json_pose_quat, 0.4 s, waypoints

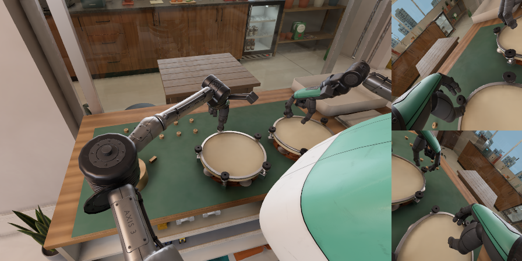R 629 -269 122, -1 0 -100, 90 43 -1, 36, tips 15 21 124, 24 73 126, 7 72 125, -10 40 66, -22 39 60. L 683 -3 98, -1 0 -100, -90 43 1, 31, tips 15 -24 124, 24 -70 125, 6 -70 126, -10 -41 64, -22 -39 57. Base. Camera 112 214 569, 75 -16 -64, -21 -98 -1
{"right": {"position": [0.629, -0.269, 0.122], "rotation": [0.002, -0.533, -0.846, 0.004], "gripper": 0.036, "thumb": [0.015, 0.021, 0.124], "index": [0.024, 0.073, 0.126], "middle": [0.007, 0.072, 0.125], "ring": [-0.010, 0.040, 0.066], "little": [-0.022, 0.039, 0.060]}, "left": {"position": [0.683, -0.003, 0.098], "rotation": [0.003, 0.535, -0.845, -0.002], "gripper": 0.031, "thumb": [0.015, -0.024, 0.124], "index": [0.024, -0.070, 0.125], "middle": [0.006, -0.070, 0.126], "ring": [-0.010, -0.041, 0.064], "little": [-0.022, -0.039, 0.057]}, "base": [0.000, 0.000, 0.000]}

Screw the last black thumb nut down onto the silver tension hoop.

{"right": {"position": [0.630, -0.269, 0.122], "thumb": [0.015, 0.021, 0.125], "ring": [-0.010, 0.040, 0.065]}, "left": {"position": [0.683, -0.006, 0.098], "rotation": [0.002, 0.853, -0.523, -0.003], "gripper": 0.032, "thumb": [0.016, -0.024, 0.124], "middle": [0.006, -0.071, 0.126], "ring": [-0.010, -0.040, 0.065], "little": [-0.021, -0.039, 0.059]}}
